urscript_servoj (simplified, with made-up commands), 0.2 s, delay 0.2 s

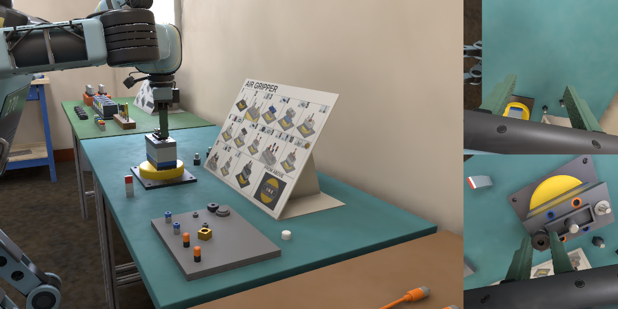R joints 120 15 -98 97 96 -84 -96, 461 -14 142, 0 0 -100, 6 100 0, 24. L joints 127 65 -77 106 -77 111 -36, 441 362 304, 0 0 -100, 99 17 0, 68. Torso joints 433. Base. Camera 359 -1083 381, 25 93 -28, 96 -27 -1
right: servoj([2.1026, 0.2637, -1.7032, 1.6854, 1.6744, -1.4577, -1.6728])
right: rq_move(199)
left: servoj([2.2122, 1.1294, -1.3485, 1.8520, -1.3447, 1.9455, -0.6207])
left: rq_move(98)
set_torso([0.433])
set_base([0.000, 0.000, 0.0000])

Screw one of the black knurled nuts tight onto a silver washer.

right: servoj([2.1313, 0.2571, -1.7390, 1.6842, 1.6983, -1.4255, -0.8523])
right: rq_move(255)
left: servoj([2.2137, 1.1295, -1.3477, 1.8503, -1.3445, 1.9463, -0.6223])
set_base([0.000, 0.000, 0.0003])
